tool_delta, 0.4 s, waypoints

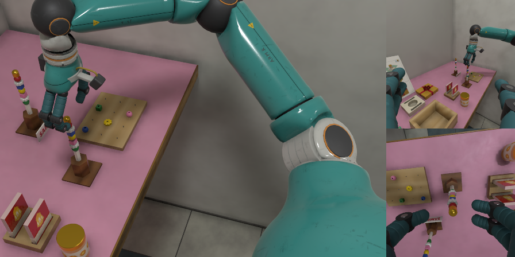R -248 658 654, -9 100 4, -34 0 -94, 58, tips 0 -38 136, 12 37 138, -12 37 138. L -207 503 137, -35 7 93, 93 6 35, 126, tips 0 75 145, 12 -74 147, -12 -74 147. Base. Camera 1654, 0 73 68, 100 0 0

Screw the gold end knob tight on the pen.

R526495488499466488502t500499501i500501501m500501500 L500500500 B500500500
